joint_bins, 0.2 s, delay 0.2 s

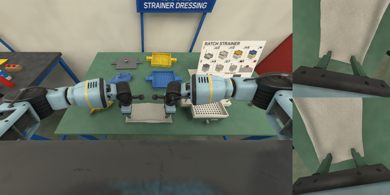R joints 99 30 -109 102 -105 69 -14, 436 -127 14, 0 0 -100, 100 0 0, 60. L joints 87 29 -94 101 68 -79 -15, 436 104 14, 1 -1 -100, -100 -1 -1, 60. Torso joints 464. Base. Head 0 54. Camera 149 0 572, 58 0 -81, 0 -100 0

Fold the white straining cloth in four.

128 129 128 130 127 128 130 139 128 129 128 131 127 127 130 138 128 128 128 128 128 128
